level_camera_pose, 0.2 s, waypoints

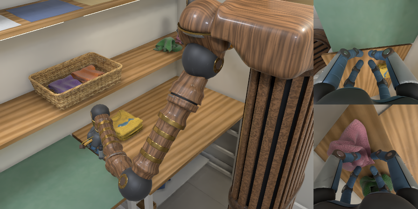R 183 781 1977, -9 96 26, -54 18 -83, 48, tips 0 -34 179, 34 0 179, 0 33 179, -34 0 179. L -292 1007 1115, -11 97 23, -99 -11 -3, 28, tips 0 24 179, 24 0 179, 0 -24 179, -24 0 179. Base. Camera 1196, -2 55 83, 100 3 0
R546695744491596526446518417048t500500500i500500500m500500500r500500500 L427752529489597523401489497028t500500500i500500500m500500500r500500500 B500500500

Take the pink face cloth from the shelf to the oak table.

R546697745491596527446518417047m501501501 L427752529489597524401490497029m500500499
